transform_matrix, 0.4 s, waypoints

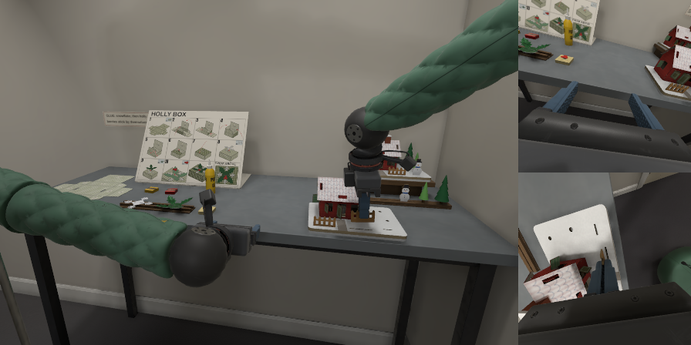R 614 -541 61, 17 -10 -98, -98 -1 -17, 3. L 518 -248 37, 97 1 -26, 1 -100 0, 92. Base. Camera -32 -415 334, 94 19 -28, 20 -98 0
right matrix: -0.006 -0.985 0.174 0.614 -0.995 -0.012 -0.101 -0.541 0.102 -0.173 -0.980 0.061; gripper: 0.003
left matrix: 0.258 0.010 0.966 0.518 0.003 -1.000 0.010 -0.248 0.966 0.001 -0.258 0.037; gripper: 0.092
base: 0.000 0.000 0.000

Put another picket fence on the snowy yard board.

right matrix: -0.006 -0.985 0.173 0.612 -0.995 -0.012 -0.101 -0.541 0.102 -0.173 -0.980 0.044; gripper: 0.000
left matrix: 0.256 0.012 0.967 0.518 0.004 -1.000 0.012 -0.248 0.967 0.000 -0.256 0.037
